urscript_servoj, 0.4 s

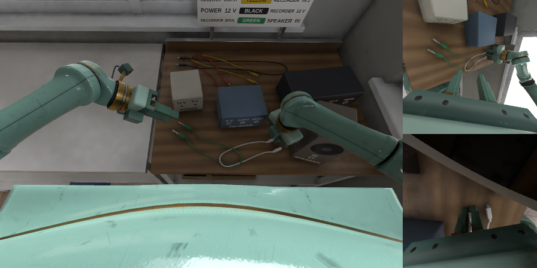R joints 29 45 -58 104 71 -101 148, 370 -264 794, 4 -9 -100, -92 -39 0, 8. L joints 33 49 -49 121 99 -69 58, 360 90 967, 3 -72 -69, -19 -68 71, 35. Torso joints 395. Base. Head 0 66. Camera 107 0 1409, 41 0 -91, 1 -100 0
servoj([0.5145, 0.7883, -1.0065, 1.8142, 1.2427, -1.7552, 2.5831]) # right
rq_move(237) # right
servoj([0.5712, 0.8590, -0.8566, 2.1170, 1.7251, -1.2081, 1.0204]) # left
rq_move(174) # left
set_torso([0.395])
set_base([0.000, 0.000, 0.0000])
set_head([0.0081, 1.1460])

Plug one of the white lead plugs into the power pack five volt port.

servoj([0.5451, 0.8054, -0.9911, 1.9328, 1.3141, -1.8006, 2.5885]) # right
rq_move(255) # right
